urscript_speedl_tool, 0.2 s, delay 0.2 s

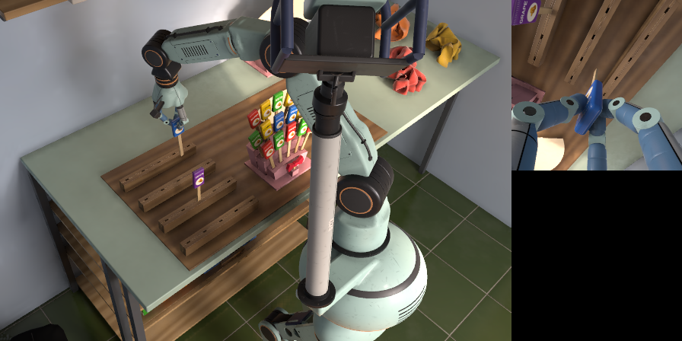R -166 1001 1122, 8 99 8, -68 0 73, 6, tips 0 -19 146, 5 4 146, -6 4 145. Base. Camera 1242, 4 73 69, 100 -6 0

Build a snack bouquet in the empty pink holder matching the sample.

speedl(in_tool([-0.170, -0.150, 0.003, 0.05, -0.45, -0.01]), a=5)
rq_move(250)
set_thumb([0.000, 0.000, 0.000])
set_index([0.000, 0.000, 0.000])
set_middle([0.000, 0.000, 0.000])
set_base([0.000, 0.000, 0.00])
